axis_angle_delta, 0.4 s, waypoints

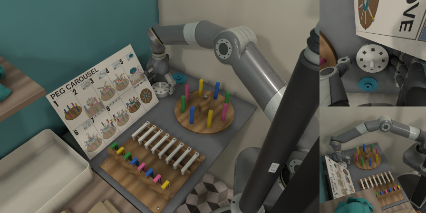R 533 549 24, 0 0 -100, 45 89 0, 107, tips 0 -66 176, 30 64 178, 0 64 178, -30 64 178. Base. Camera -388 292 847, 68 20 -71, 24 -97 -4

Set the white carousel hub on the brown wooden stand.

position: 0.0 0.0 -0.7; rotation: 0.62 -0.72 0.32 0.1; gripper: 10.7; thumb: 0.0 0.0 0.0; index: 0.0 0.0 0.0; middle: 0.0 0.0 0.0; ring: 0.0 0.0 0.0
base: 0.0 0.0 0.0
